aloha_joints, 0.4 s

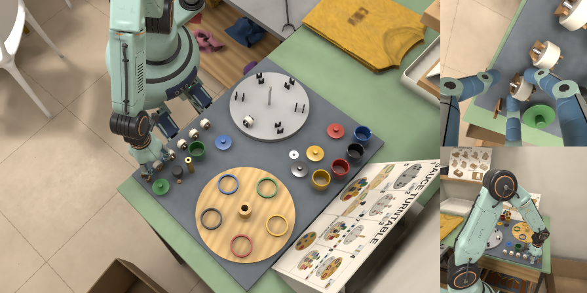R joints 49 17 123 17 36 -62, 236 -286 39, 0 5 -100, 100 -1 0, 32, tips 0 -26 147, 20 11 151, -20 11 151. Torso joints 172. Base. Camera 797 -463 1171, -36 27 -89, 71 70 -7
[0.853, 0.299, 2.154, 0.301, 0.622, -1.084, 0.23, 0.000, -0.026, 0.147, 0.020, 0.011, 0.151, -0.020, 0.011, 0.151, 0.172, 0.000, 0.000, 0.000]

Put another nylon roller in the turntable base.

[0.857, 0.280, 2.153, 0.292, 0.643, -1.077, 0.12, 0.000, -0.026, 0.147, 0.016, 0.011, 0.151, -0.016, 0.011, 0.150, 0.172, 0.000, 0.000, 0.000]
